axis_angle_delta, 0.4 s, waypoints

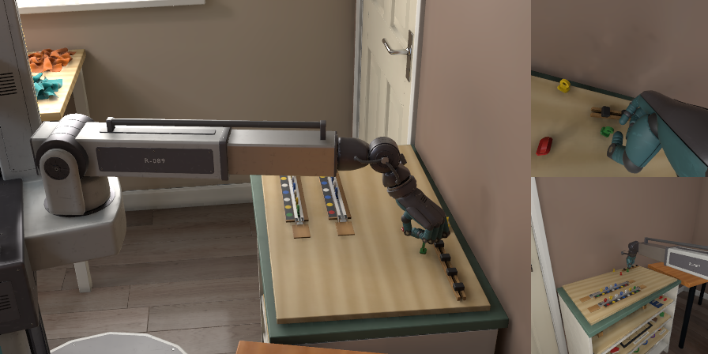R 771 -316 832, -4 5 -100, 72 -69 -7, 2, tips 17 33 104, 18 62 105, 7 36 87, -9 31 79, -18 32 70. Base. Camera 72 -1527 1793, 23 84 -50, 96 -29 -3

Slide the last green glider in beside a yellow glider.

position: 0.2 0.2 -2.0; rotation: -0.01 0.00 1.00 3.4; gripper: 0.0; thumb: 0.0 0.2 0.0; index: 0.0 -0.2 0.0; middle: 0.0 0.0 0.0; ring: 0.0 0.0 -0.1; little: 0.0 0.0 0.0
base: 0.0 0.0 0.0
